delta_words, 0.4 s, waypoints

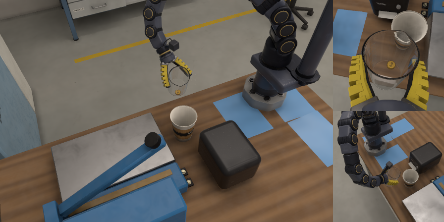R 21 673 696, 44 69 -57, -86 13 -50, 62. Camera 1597, -2 77 64, 100 2 0

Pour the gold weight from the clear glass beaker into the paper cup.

R left 9 down 4 near 6 tipaway 16 ccw 4 tipleft 4 close 19
